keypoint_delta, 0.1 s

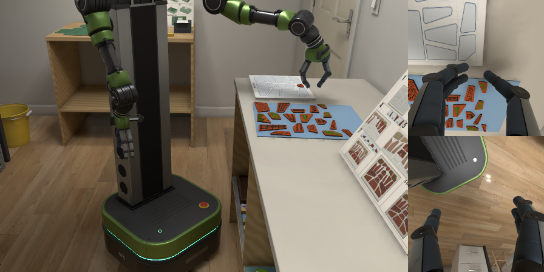R -303 696 1330, 2 99 -15, 44 -14 -89, 126, tips 0 -75 146, 12 74 147, -12 74 147. L 426 457 1432, 0 100 1, 100 0 -8, 27, tips 0 23 146, 12 -22 147, -12 -21 147. Base. Camera 1347, 0 43 90, 100 -1 0

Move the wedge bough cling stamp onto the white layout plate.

R500500500i500500500m500500500 L508500412499500495499499500t500500500i500500500m500500500 B500500500
